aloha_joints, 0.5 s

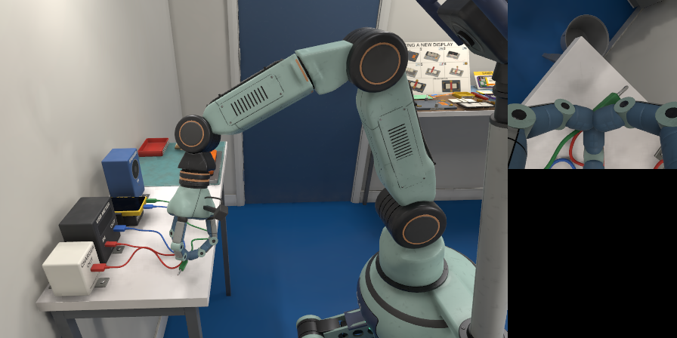R joints 0 3 103 28 56 -28, 473 100 47, 14 39 -91, 96 17 22, 0, tips 0 -6 133, 8 4 130, -6 5 134. Torso joints 72. Base. Camera 352 607 516, -3 -88 -47, -100 4 -2
[-0.002, 0.057, 1.791, 0.497, 0.973, -0.484, 0.00, 0.000, -0.006, 0.133, 0.008, 0.004, 0.130, -0.006, 0.005, 0.134, 0.072, 0.000, 0.000, 0.000]

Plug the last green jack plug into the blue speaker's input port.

[0.231, 0.001, 1.784, 0.561, 0.928, -0.231, 0.04, 0.000, 0.010, 0.120, -0.008, -0.004, 0.117, 0.015, -0.009, 0.114, 0.072, 0.000, 0.000, 0.000]
